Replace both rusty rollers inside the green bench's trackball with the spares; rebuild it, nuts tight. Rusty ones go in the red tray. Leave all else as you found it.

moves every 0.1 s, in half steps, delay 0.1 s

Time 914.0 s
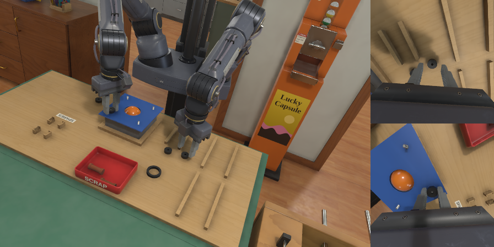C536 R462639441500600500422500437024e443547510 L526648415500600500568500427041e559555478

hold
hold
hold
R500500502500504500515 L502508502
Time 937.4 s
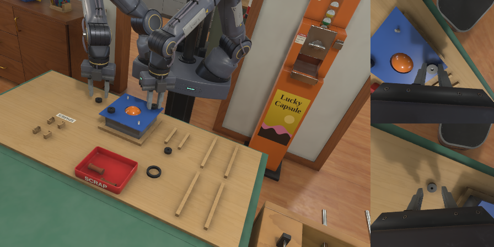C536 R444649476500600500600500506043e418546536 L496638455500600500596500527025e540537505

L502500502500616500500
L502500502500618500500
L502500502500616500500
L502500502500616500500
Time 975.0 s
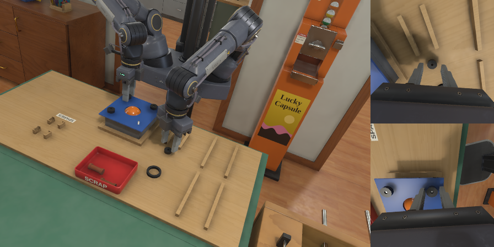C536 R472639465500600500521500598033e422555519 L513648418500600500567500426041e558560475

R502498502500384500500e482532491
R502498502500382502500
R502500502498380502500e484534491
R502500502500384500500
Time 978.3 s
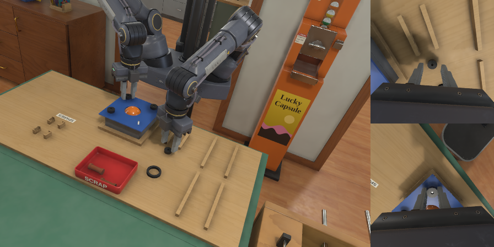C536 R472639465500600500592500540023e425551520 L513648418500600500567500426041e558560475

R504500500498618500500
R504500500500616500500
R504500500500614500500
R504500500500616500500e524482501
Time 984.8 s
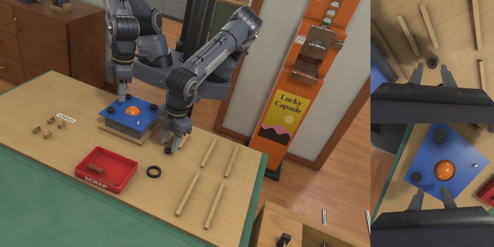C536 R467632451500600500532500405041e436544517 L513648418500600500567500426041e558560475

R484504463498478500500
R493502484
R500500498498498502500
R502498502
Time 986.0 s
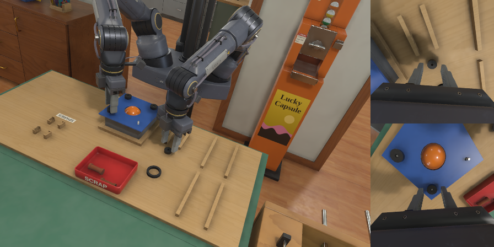C536 R462636441500600500549500413041e435552510 L513648418500600500567500426041e558560475

R500510502500500500460
hold
hold
R502498502
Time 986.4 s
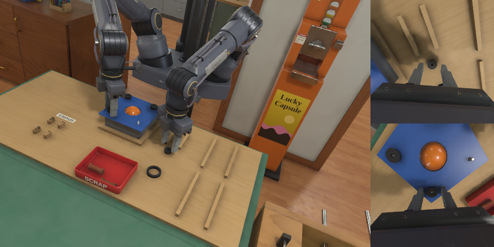C536 R462639441500600500549500413041e435553509 L513648418500600500567500426041e558560475

hold
hold
R502498502500504500500
R502498502500530500500
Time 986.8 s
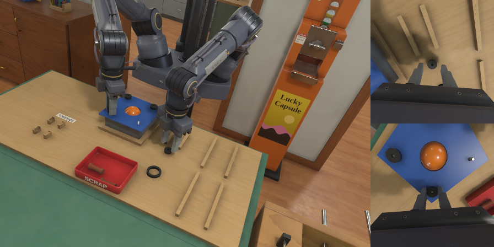C536 R462639441500600500549500413025e435553509 L513648418500600500567500426041e558560475

R502498502500560500500
R502498502498574500500
R502498502498570500500
R502498502500542500500e506500496
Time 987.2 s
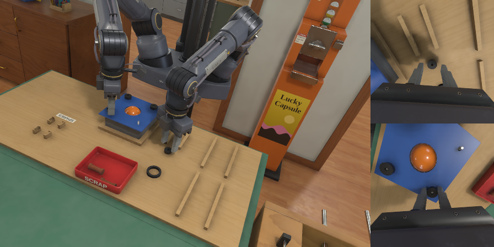C536 R462639441500600500515500401024e437551510 L513648418500600500567500426041e558560475

R500498502500516500500
R500498502500506500500
hold
hold
hold
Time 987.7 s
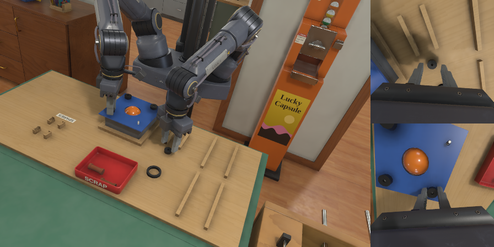C536 R462639441500600500498500400023e438550510 L513648418500600500567500426041e558560475

hold
R498498502
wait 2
R498498502500528500500
R498498502500550500500
R498498502500540502500
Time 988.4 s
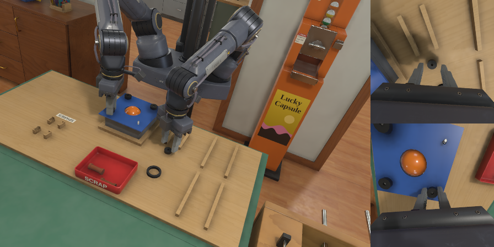C536 R462639441501600500486500401023e438550510 L513648418500600500567500426041e558560475

hold
hold
R500498502500520500500 L502508502
R500498502500532500516 L502518502
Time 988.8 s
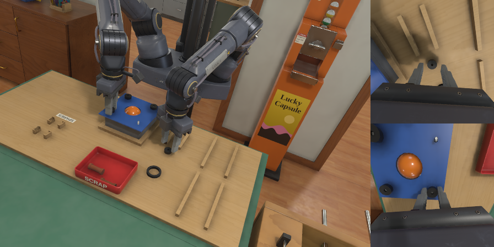C536 R462639441500600500474500403024e440549510 L513648418500600500567500426041e558560475

R500498502500526500500 L502524502
L500522502
L500516502
L502508502498500502460
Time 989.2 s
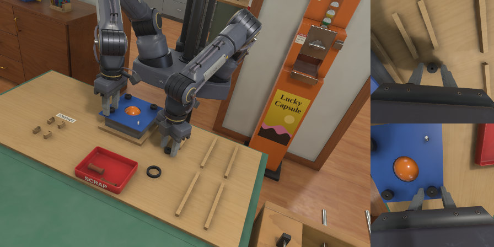C536 R462639441500600500461500408040e440548510 L513654418500600501567500426041e557562474

hold
hold
L500498502
hold
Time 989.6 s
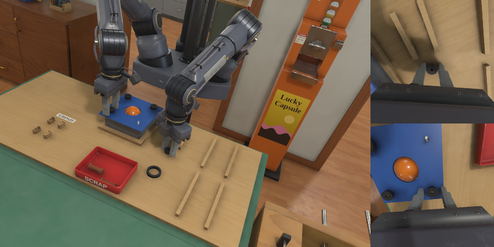C536 R462639441500600500460500408040e441548510 L513654418500600500567500426024e558562474

hold
R502496502 L500496502
R502482502 L500476502500498500500
R500466504500498500500 L500452504500492500500
R491462514500484500500e487490517 L494430508500474500500
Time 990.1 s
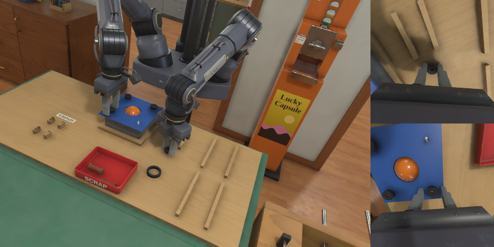C536 R462638441500600500460500408040e441548510 L513653418500600500568500426023e558562475

R479466523500468500505e477490525 L487420511500450500500
R460472536500444500500e466488538 L479430513500426500500
R447478549500420500509 L475446515500408500500
R441482559500410500500 L473464519502400500500
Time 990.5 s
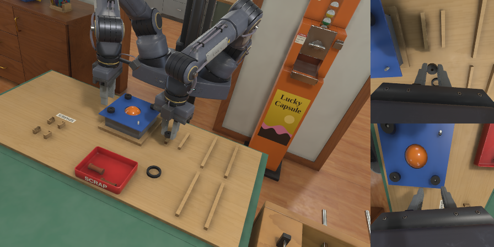C536 R457630446500600500485500401040e436544517 L510637420500600499589500455023e556554480

R439480561500406500503 L473474519500398500500
R439480559500406500500 L473486517500398500500
R439480559500404500504e465492562 L473490517500396500500
R439480559502404500500e469494561 L473496519500396500500
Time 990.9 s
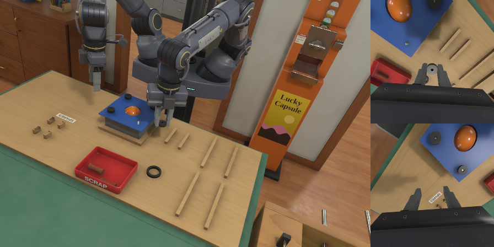C536 R443626458500600499552499414052e428540531 L503631423500600500595500530023e549551484

R439480561502406502503e479492561 L473498519500396500500
R443482557500410500500e487490557 L473500517500398500500
R447482551500416500500e489490554 L473498517500398502500
R462486540500436500500 L473498517498398502500
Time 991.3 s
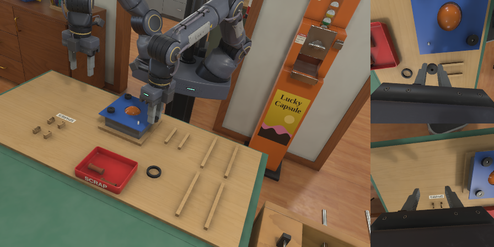C536 R429622471500600500595500469059e423538545 L497631427500600500546500589023e541551488

R477490525500460502500 L475502517500398500500
R489496511500480502500 L475502517500398500500
R500498504 L477502517500404500500
L481504515500424500500
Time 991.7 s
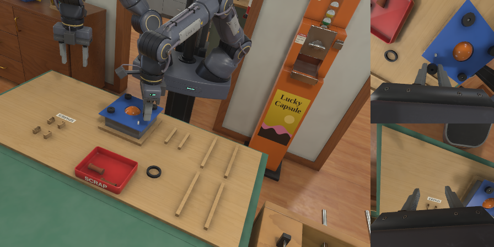C536 R423621477500600499600500503059e423536552 L491631430500600500470500595023e534551493

R502498502502500500500 L490506509500450500500
R502498502 L496502504500474500500
R502498502500500500500 L500500502
hold
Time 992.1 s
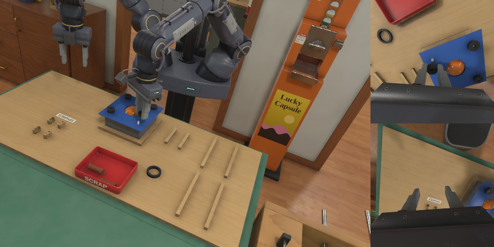C536 R423621477500600500600500504059e422537551 L487632432500600500434500575023e530552495

hold
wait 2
R504498500
hold
hold
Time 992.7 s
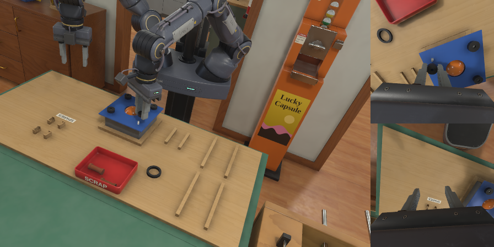C536 R423621477500600500600500503059e423537552 L487632432500600500434500575023e530552495

hold
L498504498500498500500
L494510494
L494512494
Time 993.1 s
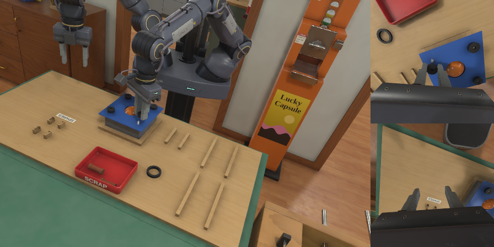C536 R423620477500600500600500503059e423537551 L487633432500600500433500575023e529553495

L494512496
L498512498
L502510500
L502510502
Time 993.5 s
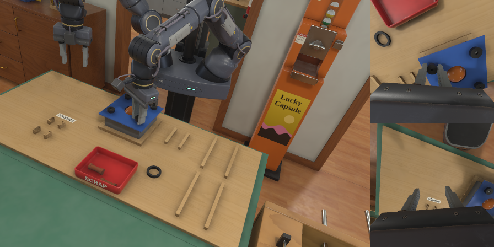C536 R423621477500600500600500503059e423537551 L485636430500600500433500575023e528556493

L502510502
L504506502
hold
hold
L502500502500550500500
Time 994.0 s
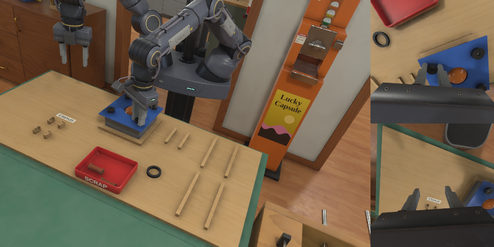C536 R423620477500600500600500503059e423537551 L485638430500600500433500575023e528556493

L502500502500598500500
L502500502500612502500
L504500502500616502500e525502479
L504500502500618500500
